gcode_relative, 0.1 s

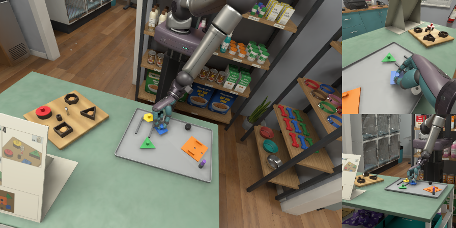R 521 154 36, 45 36 -82, 62 -79 0, 2, tips 15 35 124, 16 60 125, 7 44 69, -10 40 61, -21 39 55. Base. Camera 997 253 633, -69 -11 -72, -36 91 21

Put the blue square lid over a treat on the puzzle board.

G91 G1 X4.8 Y-6.2 Z8.4 A0.0 B0.0 C0.5 S0.0
